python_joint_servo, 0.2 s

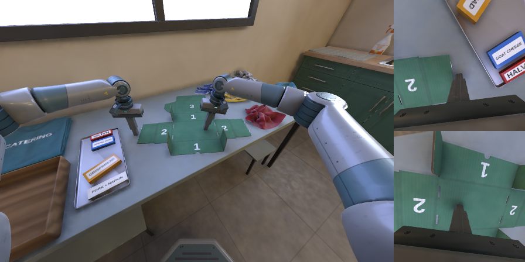R joints 87 23 -88 80 -84 79 -129, 686 -48 15, -1 24 -97, -10 97 24, 0. L joints 95 47 -100 93 -89 85 -129, 647 330 12, 0 4 -100, -10 99 4, 0. Torso joints 571. Base. Head 0 43. Camera 136 1 502, 73 0 -68, 0 -100 0
right.servo_j([1.523, 0.402, -1.542, 1.403, -1.474, 1.372, -2.254])
right.gripper.move(0.000)
left.servo_j([1.656, 0.822, -1.741, 1.616, -1.550, 1.491, -2.251])
left.gripper.move(0.000)
torso.move(0.571)
base.move(0.000, 0.000, 0.000)
head.move(0.001, 0.749)

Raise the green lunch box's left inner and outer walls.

right.servo_j([1.516, 0.398, -1.546, 1.396, -1.469, 1.374, -2.259])
right.gripper.move(0.004)
left.servo_j([1.667, 0.801, -1.754, 1.614, -1.537, 1.483, -2.235])
left.gripper.move(0.005)
torso.move(0.568)
